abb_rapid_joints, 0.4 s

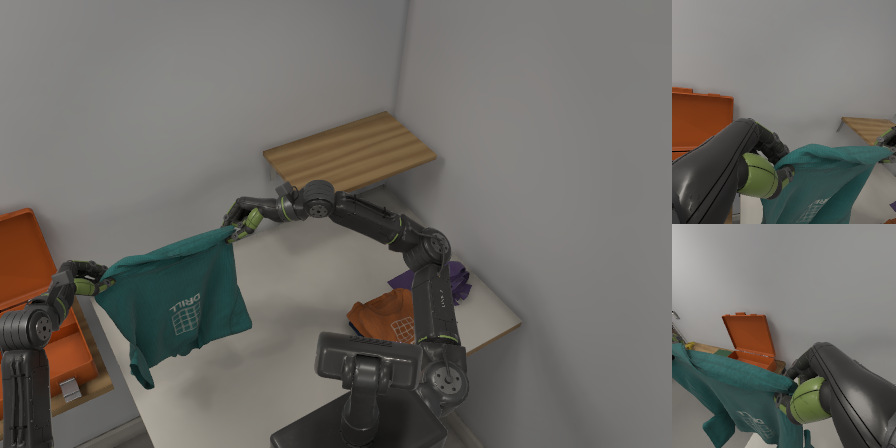R joints 105 34 -68 89 96 -56 68, 525 13 452, -8 78 -61, 98 17 9, 0, tips 15 41 122, 16 57 124, 7 45 62, -10 43 56, -22 42 51. L joints 118 67 -77 86 117 -66 45, 500 276 488, 11 -79 -61, -99 -5 -12, 0, tips 17 -44 122, 21 -59 125, 4 -57 125, -12 -53 122, -27 -54 109. Torso joints 365. Base. Camera -382 363 1429, 59 -41 -70, -54 -84 5
T_ROB_R: MoveAbsJ [105.0,33.9,-67.8,89.3,95.9,-56.3,68.4], vmax, fine, tool0;
T_ROB_R: g_MoveTo 0.0;
T_ROB_R: Set_thumb [14.9,41.4,122.4];
T_ROB_R: Set_index [16.0,56.9,124.4];
T_ROB_R: Set_middle [6.6,45.4,62.4];
T_ROB_R: Set_ring [-9.8,42.5,55.8];
T_ROB_R: Set_little [-21.9,41.9,51.2];
T_ROB_L: MoveAbsJ [118.3,67.2,-76.6,86.1,117.4,-66.3,45.3], vmax, fine, tool0;
T_ROB_L: g_MoveTo 0.0;
T_ROB_L: Set_thumb [16.9,-43.5,122.0];
T_ROB_L: Set_index [21.2,-58.9,125.3];
T_ROB_L: Set_middle [3.7,-57.3,125.1];
T_ROB_L: Set_ring [-12.3,-53.0,121.9];
T_ROB_L: Set_little [-27.3,-54.3,109.4];
Set_torso [365.1];
Set_base [0.0,0.0,0.0];

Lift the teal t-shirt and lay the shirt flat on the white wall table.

T_ROB_R: MoveAbsJ [105.0,33.8,-67.8,89.3,95.8,-56.3,68.5], vmax, fine, tool0;
T_ROB_R: Set_thumb [16.6,55.5,116.5];
T_ROB_R: Set_index [18.9,41.1,117.9];
T_ROB_R: Set_middle [6.5,44.6,63.1];
T_ROB_R: Set_ring [-9.9,42.1,56.1];
T_ROB_R: Set_little [-21.4,41.4,51.4];
T_ROB_L: MoveAbsJ [118.3,67.3,-76.6,86.0,117.5,-66.4,45.2], vmax, fine, tool0;
T_ROB_L: g_MoveTo 0.3;
T_ROB_L: Set_thumb [16.8,-55.6,116.9];
T_ROB_L: Set_index [20.5,-48.1,121.2];
T_ROB_L: Set_middle [4.0,-52.8,123.1];
T_ROB_L: Set_ring [-12.3,-52.8,121.8];
T_ROB_L: Set_little [-27.2,-54.8,109.5];
Set_base [0.1,-0.2,0.0];
